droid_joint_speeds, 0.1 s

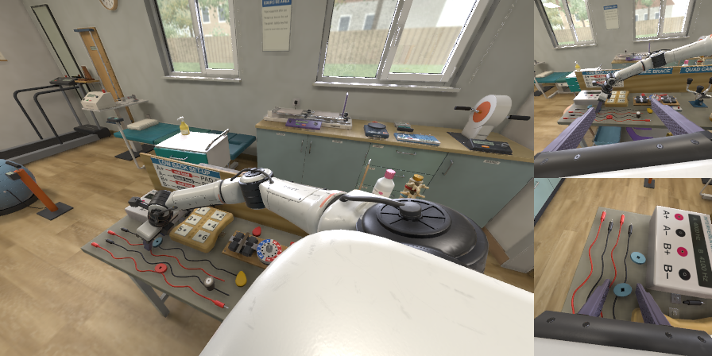R joints 69 26 -86 53 -112 46 21, 707 -216 21, 49 11 -87, 22 -98 0, 59. L joints 18 28 0 132 -95 81 -19, 403 69 322, 30 -89 -35, -94 -34 6, 128. Torso joints 389. Base. Head -58 34. Camera 117 -75 597, 44 -70 -56, -85 -53 0

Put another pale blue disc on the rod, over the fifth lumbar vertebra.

[0.00, 0.00, 0.00, 0.00, 0.00, 0.00, 0.00, 0.54, 0.00, 0.00, 0.00, 0.00, 0.00, 0.00, 0.00, 0.00, 0.000, 0.000, 0.000, 0.00, 0.00, 0.00]
